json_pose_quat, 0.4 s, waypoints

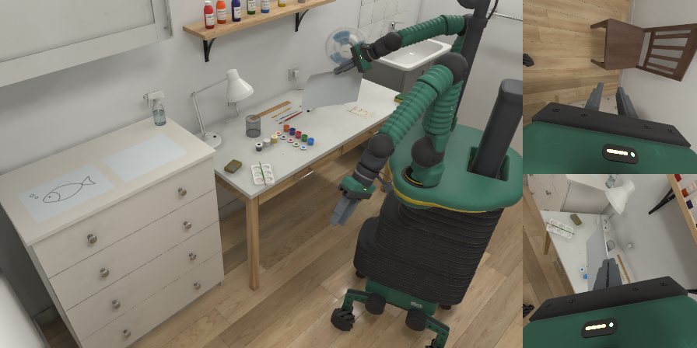R 515 -177 466, 79 4 -61, 57 -42 71, 2. L 244 570 330, 25 43 -87, 44 75 50, 29. Base. Camera 29 1499 1230, 36 -70 -61, -89 -45 -1
{"right": {"position": [0.515, -0.177, 0.466], "rotation": [0.222, 0.750, 0.491, 0.382], "gripper": 0.002}, "left": {"position": [0.244, 0.570, 0.330], "rotation": [0.068, 0.252, 0.933, 0.248], "gripper": 0.029}, "base": [0.000, 0.000, 0.000]}

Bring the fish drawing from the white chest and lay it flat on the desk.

{"right": {"position": [0.516, -0.175, 0.467], "rotation": [0.222, 0.750, 0.493, 0.381], "gripper": 0.000}, "left": {"position": [0.244, 0.571, 0.329], "rotation": [0.067, 0.252, 0.933, 0.247]}, "base": [0.078, 0.091, 0.073]}
